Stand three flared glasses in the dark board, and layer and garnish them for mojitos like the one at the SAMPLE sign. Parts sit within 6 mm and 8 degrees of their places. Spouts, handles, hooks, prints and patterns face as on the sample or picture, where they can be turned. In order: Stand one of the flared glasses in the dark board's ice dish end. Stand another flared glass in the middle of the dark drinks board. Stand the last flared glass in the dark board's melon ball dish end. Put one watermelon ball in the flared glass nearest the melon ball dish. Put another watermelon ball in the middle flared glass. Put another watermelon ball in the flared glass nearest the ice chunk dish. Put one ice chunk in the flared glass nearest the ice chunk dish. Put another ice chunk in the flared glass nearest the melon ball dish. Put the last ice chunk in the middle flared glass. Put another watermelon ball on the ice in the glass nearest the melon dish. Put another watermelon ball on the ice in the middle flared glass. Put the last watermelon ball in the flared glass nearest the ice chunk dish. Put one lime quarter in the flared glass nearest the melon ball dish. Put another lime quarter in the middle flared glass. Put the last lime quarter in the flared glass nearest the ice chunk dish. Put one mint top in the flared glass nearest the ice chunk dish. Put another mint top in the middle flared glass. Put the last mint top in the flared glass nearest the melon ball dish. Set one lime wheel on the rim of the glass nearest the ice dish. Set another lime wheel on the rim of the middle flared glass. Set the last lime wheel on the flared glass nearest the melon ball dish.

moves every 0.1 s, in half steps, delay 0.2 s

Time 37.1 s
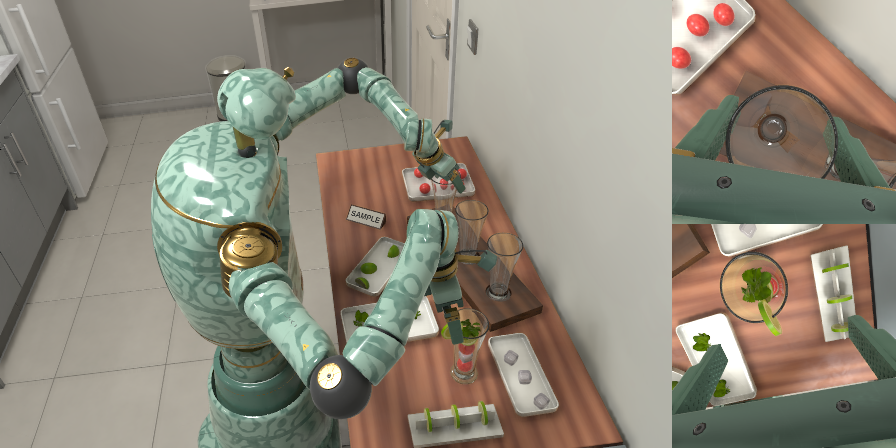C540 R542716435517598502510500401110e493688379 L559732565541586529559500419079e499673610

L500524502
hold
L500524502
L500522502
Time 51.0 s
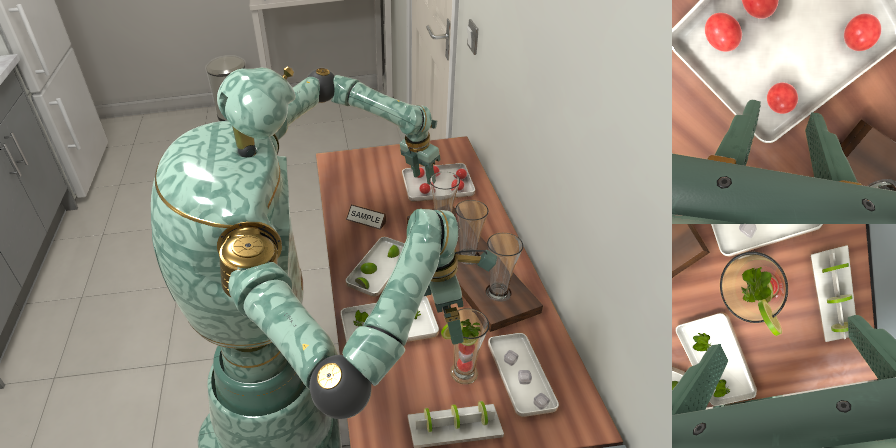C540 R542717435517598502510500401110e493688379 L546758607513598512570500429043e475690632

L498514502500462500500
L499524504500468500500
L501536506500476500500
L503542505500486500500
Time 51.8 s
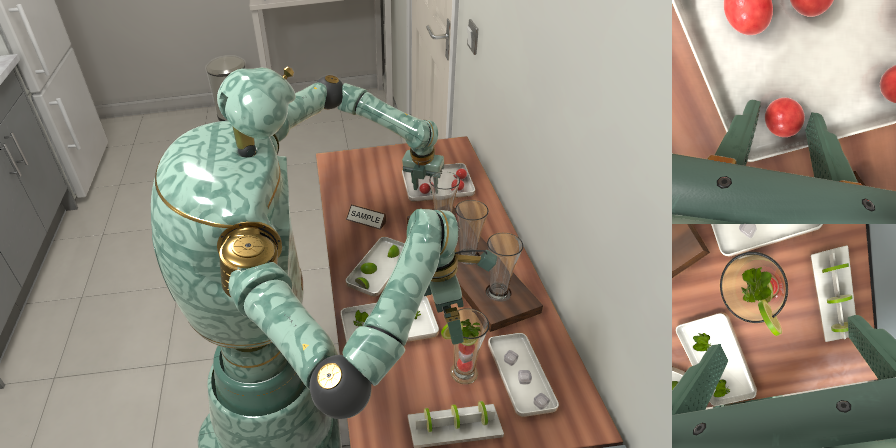C540 R542717435517598502510500401110e493688379 L547770608507598516592500460043e480694629

hold
L498500500500500500488
hold
hold
hold
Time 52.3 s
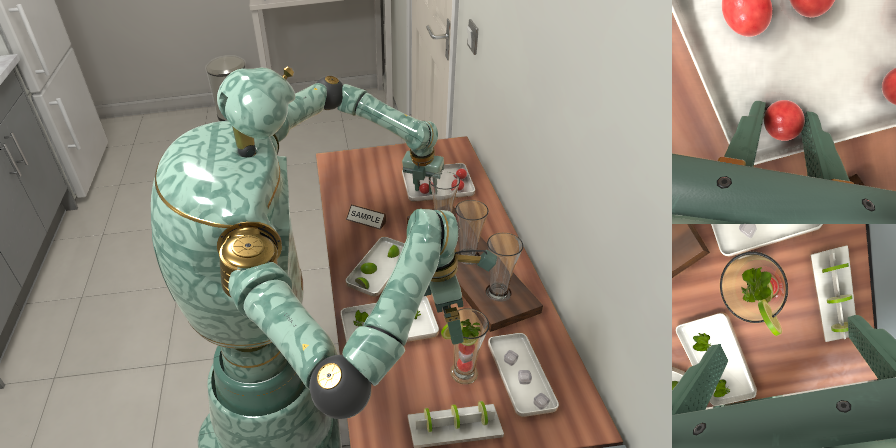C540 R542717435517598502510500401110e493688379 L547770608507598516591500459033e480694629

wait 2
L500474500e500482502
L500448500
L500418498
L501404496500504500500
L517398484500512500500
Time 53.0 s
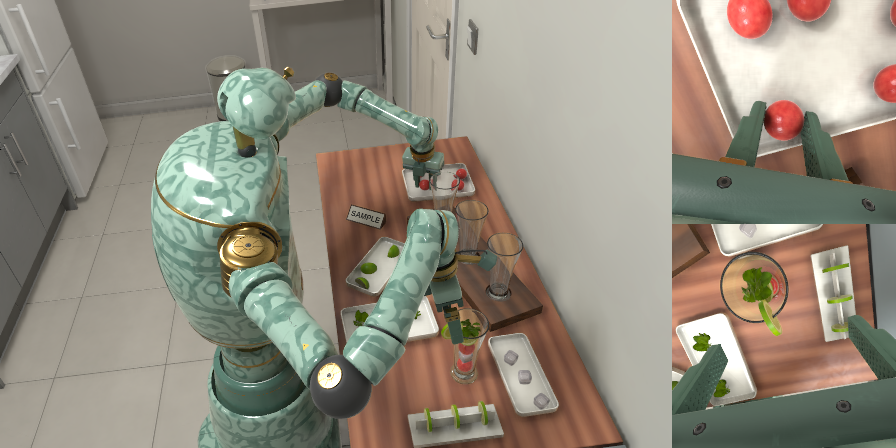C540 R543717435517598502510500401110e493688379 L547765608507598516591500459033e480691629

L534404468500520500500
L549416451502528500500
L555428438502534500500
L554440426502538500500
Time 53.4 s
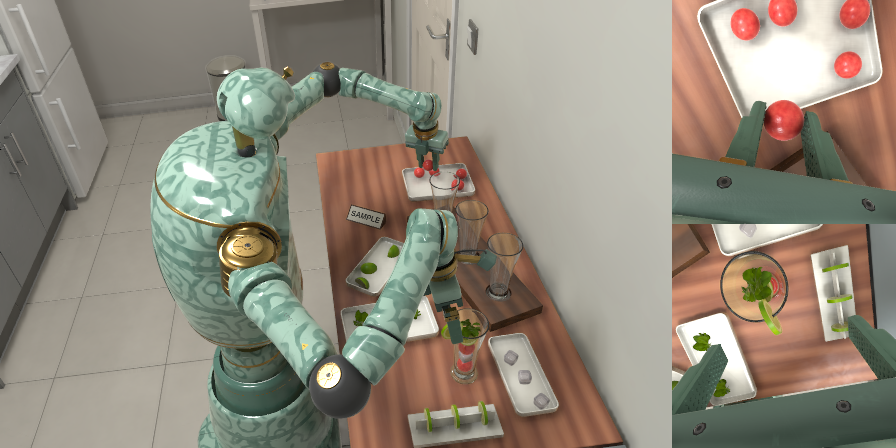C540 R542716435517598502510500401110e493688379 L550745605509598515588500452033e481683628

L552448418502538500500
L549454412500538500500e551474440
L542458408500538498500e549476439
L535462401502538498500
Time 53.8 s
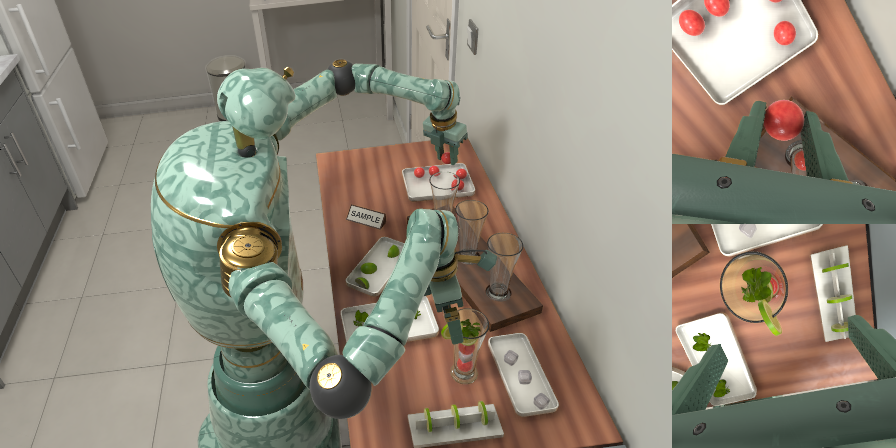C540 R542717435517598502510500401110e493688379 L562732591512598514572500431033e492679619

L526466399502536498500
L519470396500536498500
L511472394500538498500
L502476391500538498500
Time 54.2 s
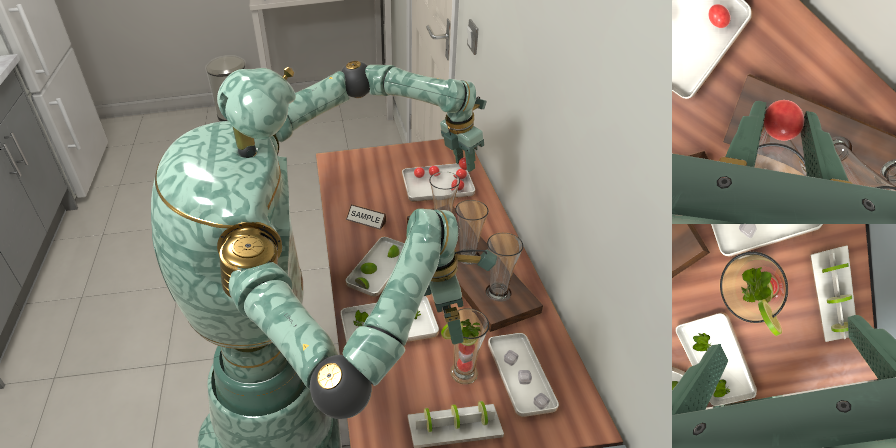C540 R542717435517598502510500401110e493688379 L570724570516598510551501414033e502674605

L494482391500536498500
L484488395500534498500
L480496402500530498500
L480506424500520498500
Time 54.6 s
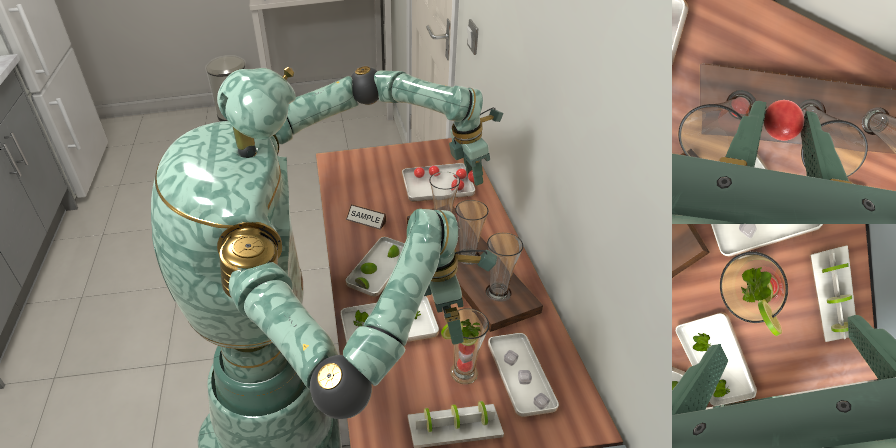C540 R542717435517598502510500401110e493688379 L572719548519598505526500403033e508673593

L484514450
L491510477500502500500
hold
L498500500
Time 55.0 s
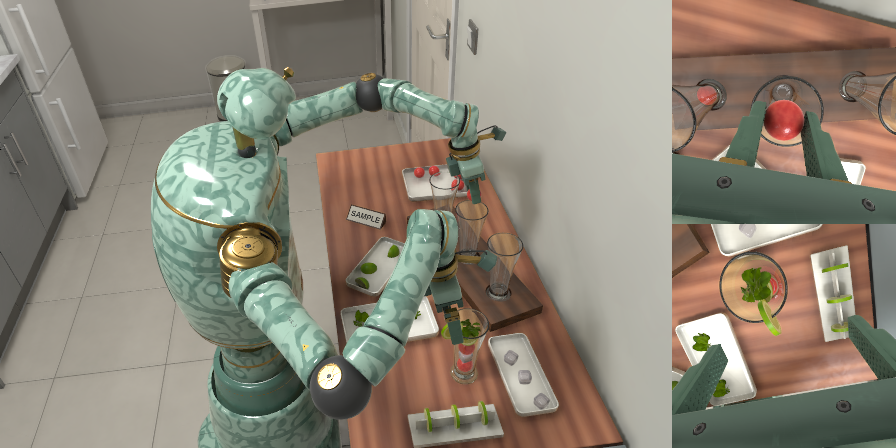C540 R542717435517598502510500401110e493688379 L568720531521598503511500401033e511674585

L498500502498500500500
hold
hold
L498516500
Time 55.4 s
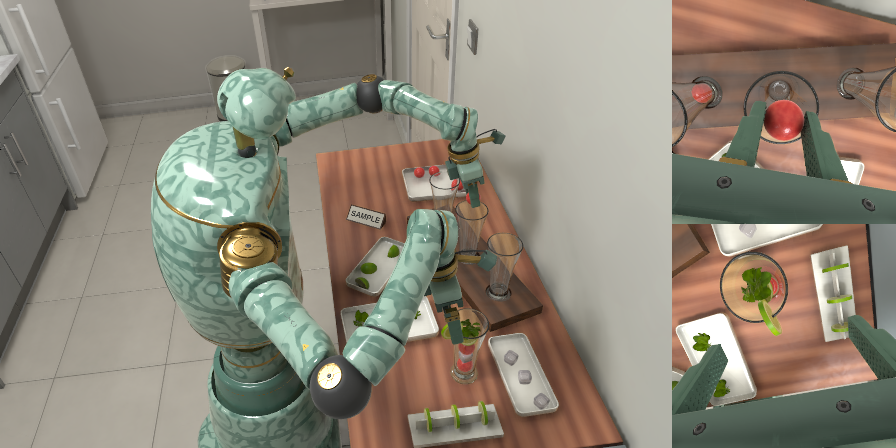C540 R542717435517598502510500401110e493688379 L568721530520598502511500401033e511674585

L496534501
L496546501
L498546500
L498540498e501520504
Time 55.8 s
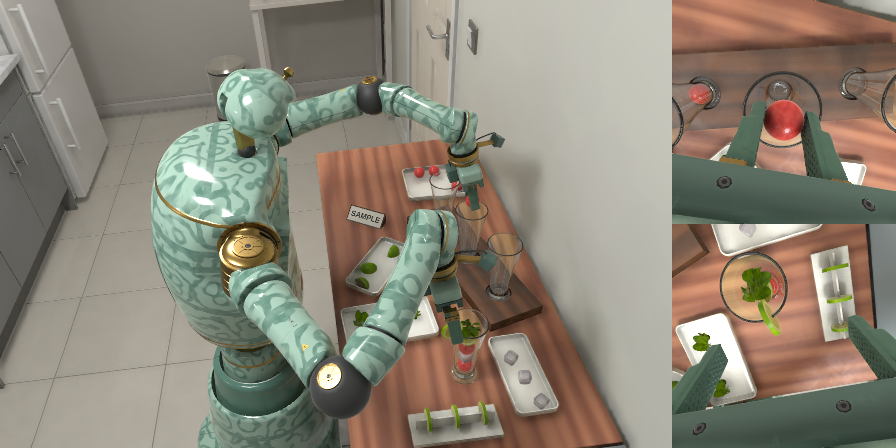C540 R542717435517598502510500401110e493688379 L568724531520598502511500401033e511676585

L498530498e500510502
L500516500
hold
hold
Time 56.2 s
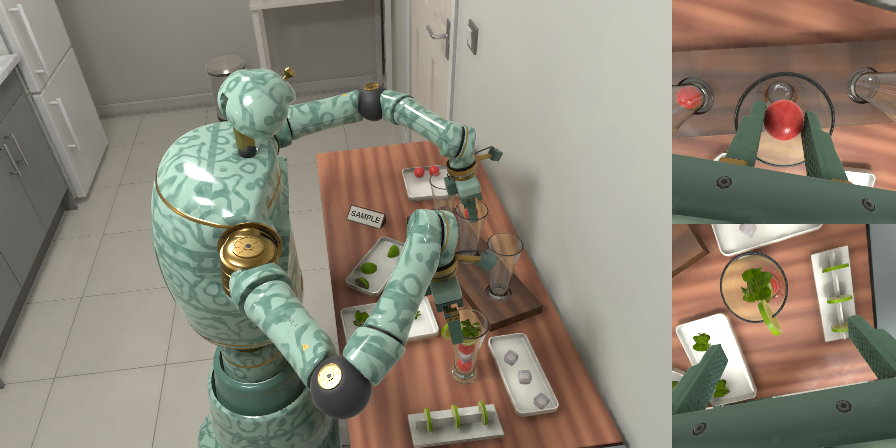C540 R542717435517598502510500401110e493688379 L568733530520598502511500401033e511681586

hold
L498498500500500500504
hold
hold
hold
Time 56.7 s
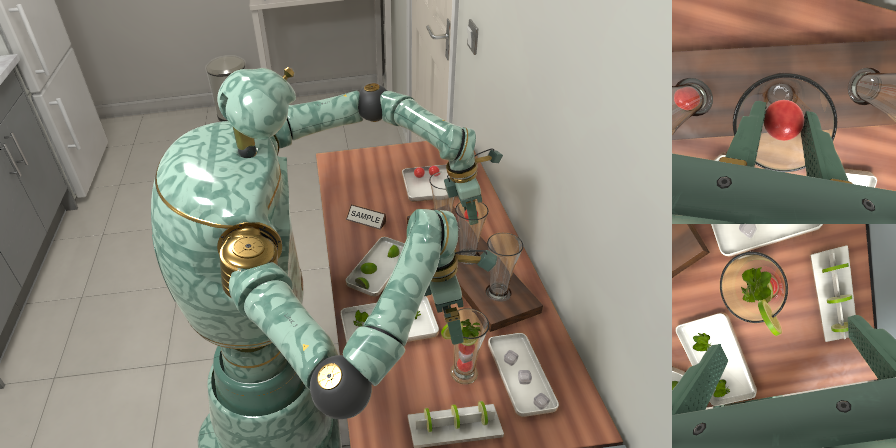C540 R542717435517598502510500401110e493688379 L568734530520598502511500401033e511681586

hold
hold
hold
L500474500
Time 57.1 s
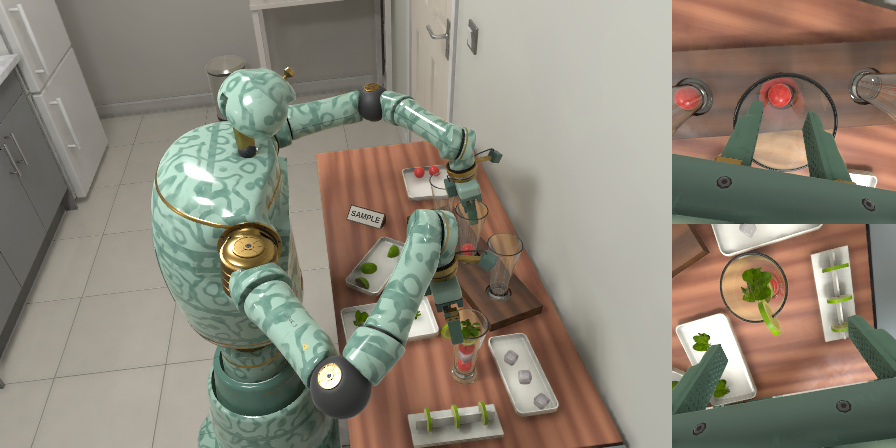C540 R542717435517598502510500401110e493688379 L568734531520598502511500401037e511681586

L500446500
L499420504
L497410513
L496422542502500498500
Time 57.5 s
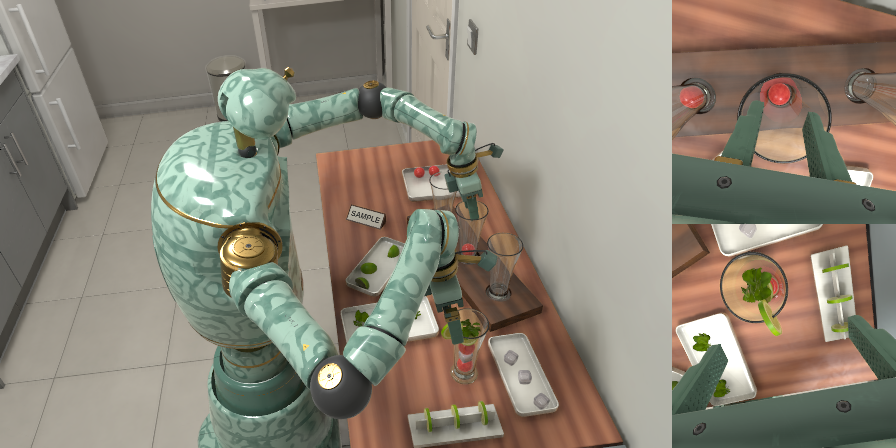C540 R543717435517598502510500401110e493688379 L568729531520598502511500401037e511678586

L494448571
L493478595499500496500
L494502608
L494520609502500498500
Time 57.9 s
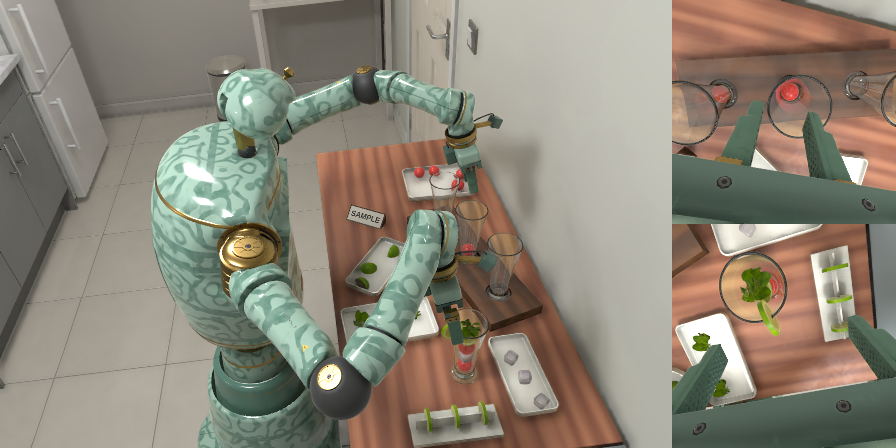C540 R542717435517598502510500401110e493688379 L567713538522598502511500401037e508670591

L495528605502500498500
L495536603501500496500
L495540603501500496500
L494544601501500496500e455532558
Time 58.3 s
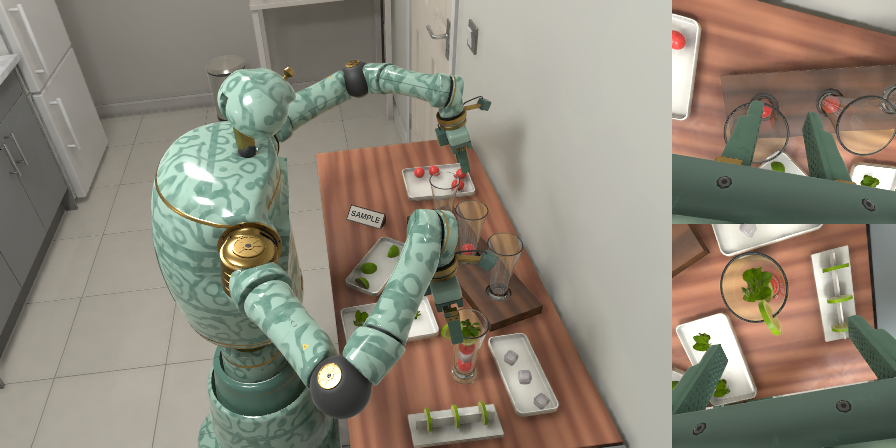C540 R542717435517598502510500401110e493688379 L566716561524597502510500401037e500675608

L496548599e454530552
L495552597502500498500
L497556597501498496500
L499558592
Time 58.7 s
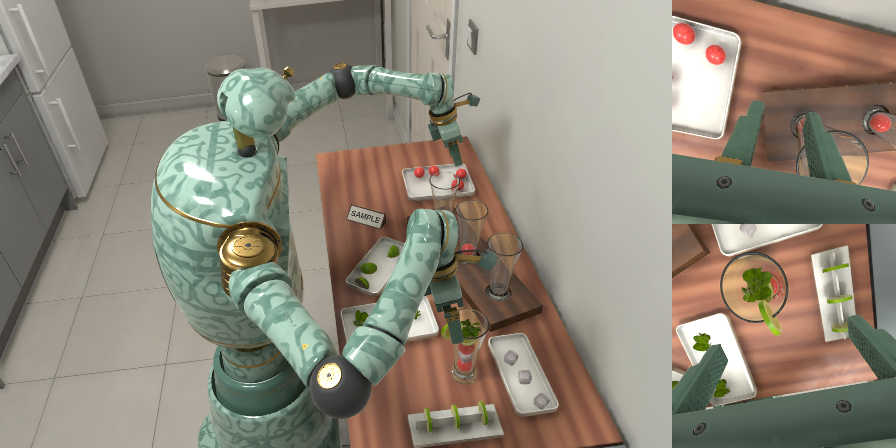C540 R542716435517598502510500401110e493688379 L565725582527596502510500401037e490682621

L500564588501500496500
L502570577
L503574565501500496500
L505566542
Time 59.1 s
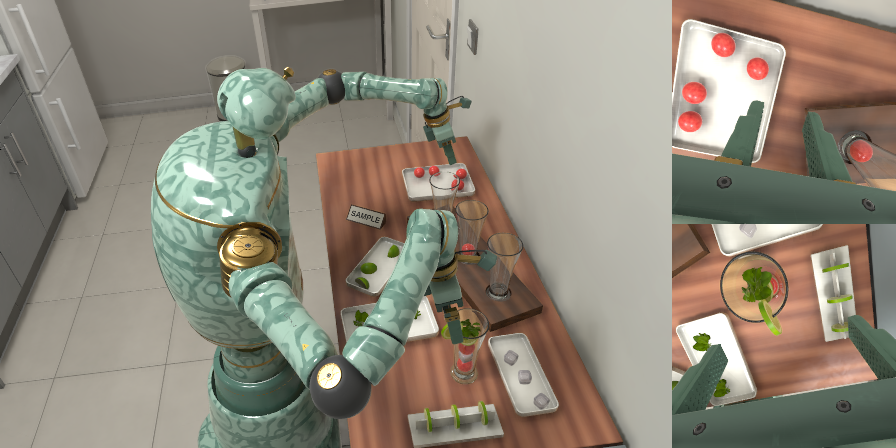C540 R542717435517598502510500401110e493688379 L564738602529596503511500401037e482690628

L505550524
L504526507
L500508502
hold
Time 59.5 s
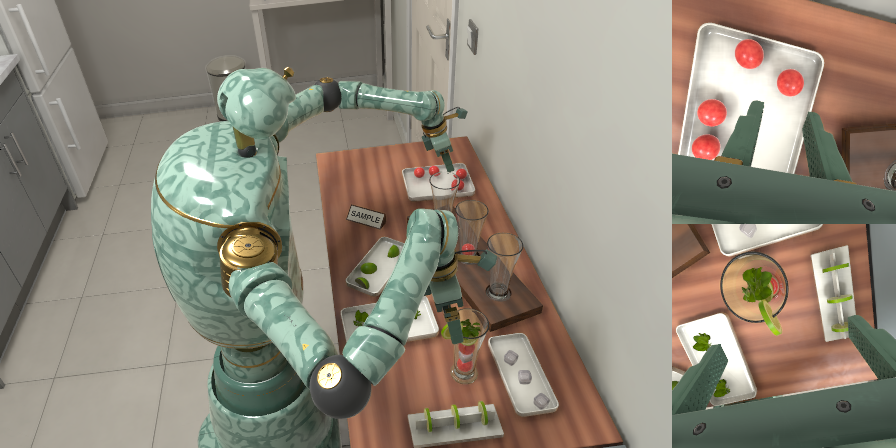C540 R542717435517598502510500401110e493688379 L565752612531595503511500401037e479696630

hold
L511518494500500500506
L524538489
L531558490
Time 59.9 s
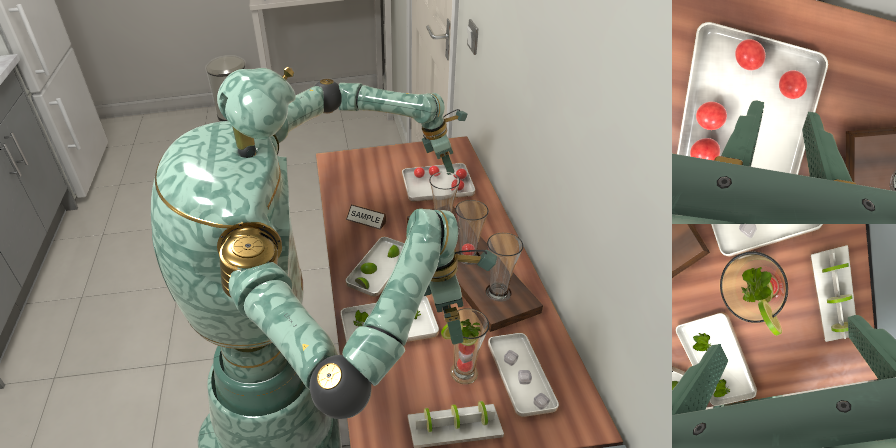C540 R542716435517598502510500401110e493688379 L565753612531595503511500401037e479697629

L530566496
L522558499
L514542499e515516483
L506520499e507504493
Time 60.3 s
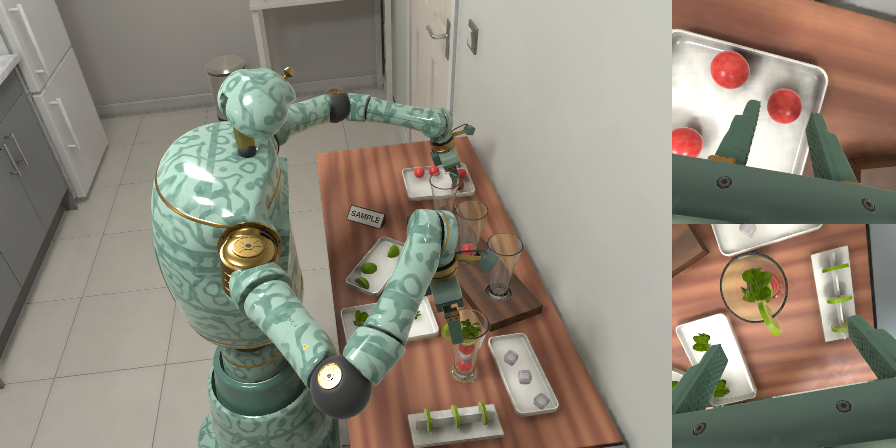C540 R542717435517598502510500401110e493688379 L571766610530595503511500401043e484702624

L502504500e502498500
hold
hold
L498498500500500500488
